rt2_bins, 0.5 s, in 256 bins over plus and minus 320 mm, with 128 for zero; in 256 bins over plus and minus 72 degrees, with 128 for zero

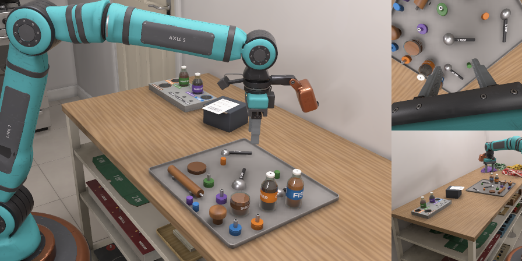R 742 -300 158, 0 0 -100, 33 94 0, 60. Base. Camera 275 -1255 680, 28 86 -44, 95 -30 0

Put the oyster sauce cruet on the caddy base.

0 127 96 118 128 127 126 117 128 128 128
